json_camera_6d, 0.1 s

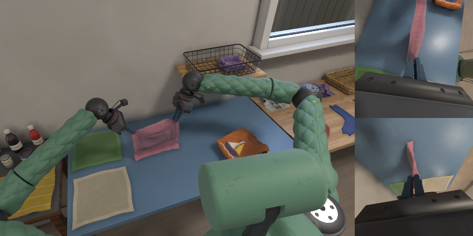R -9 3 1123, -35 78 51, 37 62 -69, 6. L -205 58 1063, 54 45 71, 37 62 -69, 4. Base. Camera 1714, -1 -77 -64
{"right": {"position": [-0.009, 0.003, 1.123], "rotation": [0.862, 0.055, 0.504, 0.366, 0.621, -0.693], "gripper": 0.006}, "left": {"position": [-0.205, 0.058, 1.063], "rotation": [0.754, -0.635, -0.167, 0.375, 0.625, -0.685], "gripper": 0.004}, "base": [0.000, 0.000, 0.000]}

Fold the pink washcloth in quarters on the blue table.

{"right": {"position": [-0.002, 0.029, 1.120], "rotation": [0.860, 0.050, 0.508, 0.366, 0.633, -0.682], "gripper": 0.007}, "left": {"position": [-0.198, 0.083, 1.060], "rotation": [0.757, -0.630, -0.174, 0.375, 0.637, -0.674], "gripper": 0.000}, "base": [0.000, 0.000, 0.000]}
